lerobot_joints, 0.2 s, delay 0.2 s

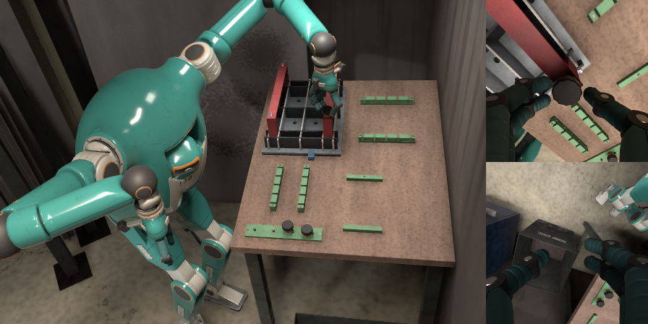R joints 28 111 15 132 -61 92 99, 310 -322 259, 0 0 -100, -68 73 0, 39, tips 0 -29 146, 12 27 147, -12 27 147. L joints 108 102 -90 118 -78 80 15, 406 379 172, 1 1 -100, 92 -39 0, 36, tips 0 27 145, 12 -26 146, -12 -26 147. Torso joints 434. Base. Camera 975 -824 1267, -44 57 -69, 86 49 -14
{"right_j1.pos": 27.7, "right_j2.pos": 111.1, "right_j3.pos": 14.6, "right_j4.pos": 131.6, "right_j5.pos": -60.5, "right_j6.pos": 92.4, "right_j7.pos": 98.7, "right_grip.pos": 31, "right_thumb_x.pos": 0.0, "right_thumb_y.pos": -28.8, "right_thumb_z.pos": 145.6, "right_index_x.pos": 11.5, "right_index_y.pos": 27.4, "right_index_z.pos": 146.7, "right_middle_x.pos": -11.5, "right_middle_y.pos": 27.4, "right_middle_z.pos": 146.7, "left_j1.pos": 108.3, "left_j2.pos": 102.4, "left_j3.pos": -89.8, "left_j4.pos": 118.4, "left_j5.pos": -77.8, "left_j6.pos": 80.0, "left_j7.pos": 14.7, "left_grip.pos": 29, "left_thumb_x.pos": 0.0, "left_thumb_y.pos": 27.4, "left_thumb_z.pos": 145.5, "left_index_x.pos": 11.5, "left_index_y.pos": -26.0, "left_index_z.pos": 146.2, "left_middle_x.pos": -11.5, "left_middle_y.pos": -26.3, "left_middle_z.pos": 146.6, "t1.pos": 434.2, "forward.pos": 0.0, "left.pos": 0.0, "turn_left.pos": 0.0}

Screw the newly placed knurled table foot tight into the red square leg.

{"right_j1.pos": 28.0, "right_j2.pos": 110.9, "right_j3.pos": 14.7, "right_j4.pos": 131.6, "right_j5.pos": -60.5, "right_j6.pos": 92.7, "right_j7.pos": 98.8, "right_grip.pos": 31, "right_thumb_x.pos": 0.0, "right_thumb_y.pos": -29.2, "right_thumb_z.pos": 145.8, "right_index_x.pos": 11.5, "right_index_y.pos": 27.7, "right_index_z.pos": 146.8, "right_middle_x.pos": -11.5, "right_middle_y.pos": 27.7, "right_middle_z.pos": 146.8, "left_j1.pos": 113.8, "left_j2.pos": 102.5, "left_j3.pos": -95.7, "left_j4.pos": 118.2, "left_j5.pos": -77.4, "left_j6.pos": 79.4, "left_j7.pos": 66.1, "left_grip.pos": 29, "left_thumb_x.pos": 0.0, "left_thumb_y.pos": 26.9, "left_thumb_z.pos": 145.4, "left_index_x.pos": 11.5, "left_index_y.pos": -25.2, "left_index_z.pos": 146.1, "left_middle_x.pos": -11.5, "left_middle_y.pos": -26.2, "left_middle_z.pos": 146.5, "t1.pos": 433.6, "forward.pos": 0.1, "left.pos": -0.2, "turn_left.pos": 0.0}
